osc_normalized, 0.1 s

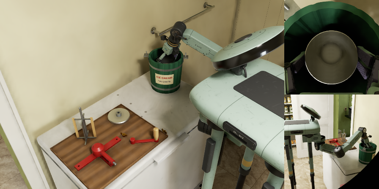R 765 -176 175, 38 1 -92, 8 -100 2, 109. Base. Camera -339 749 1067, 65 -44 -62, -59 -81 -4

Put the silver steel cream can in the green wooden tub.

[-0.005, -0.006, -0.007, 0.000, 0.000, 0.000, -0.65, 0.000, 0.000, 0.000]
